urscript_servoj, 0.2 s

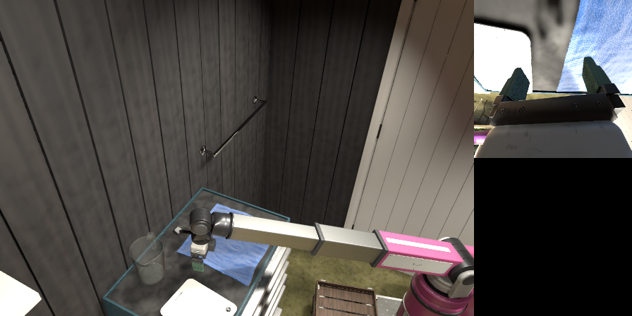R joints -17 107 237 302 0 -107 19, 925 301 100, 1 0 -100, -3 -100 0, 94. Camera 637 1124 1172, 16 -79 -59, -98 -20 1
servoj([-0.2969, 1.8762, 0.237, 0.302, -0.0028, -1.8707, 0.3252])
rq_move(0)

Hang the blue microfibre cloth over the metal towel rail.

servoj([-0.2795, 1.8830, 0.225, 0.290, 0.0024, -1.8673, 0.4141])
rq_move(35)
